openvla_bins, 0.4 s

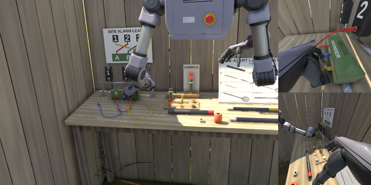R 515 -171 1514, -39 92 5, -62 -30 72, 96, tips 15 -12 123, 26 105 124, 5 106 125, -16 106 122, -40 102 103. L -52 28 1852, 13 63 76, 99 -15 -4, 10, tips 16 -29 108, 22 -64 109, 5 -44 74, -11 -40 66, -27 -37 60. Base. Camera 696, -6 -94 -34

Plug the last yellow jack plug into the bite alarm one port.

128 128 128 128 128 128 255 128 128 128 128 128 128 128 128 128 128 128 128 128 128 128 127 127 125 129 137 131 23 128 128 128 128 128 128 128 128 128 128 128 128 128 128 128 128 128 128
